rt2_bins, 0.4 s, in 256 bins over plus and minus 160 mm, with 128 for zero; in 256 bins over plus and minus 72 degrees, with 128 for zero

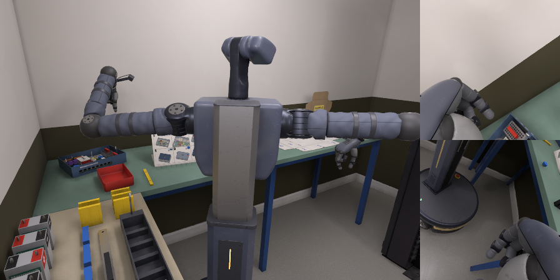R 286 -508 90, 3 -12 -99, -15 98 -13, 18, tips 15 24 124, 15 70 125, 7 44 73, -10 40 66, -21 39 60. L 375 654 309, 11 3 -99, -81 -58 -11, 17, tips 15 -25 124, 15 -69 125, 7 -44 74, -10 -40 66, -22 -39 60. Base. Camera -823 -13 547, 94 12 -31, 13 -99 1

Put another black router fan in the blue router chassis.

0 128 128 128 128 128 128 206 128 128 128 128 128 128 128 128 128 128 128 128 128 128 128 163 45 128 128 128 108 210 128 128 128 128 128 128 128 128 128 128 128 128 128 128 128 128 128 128
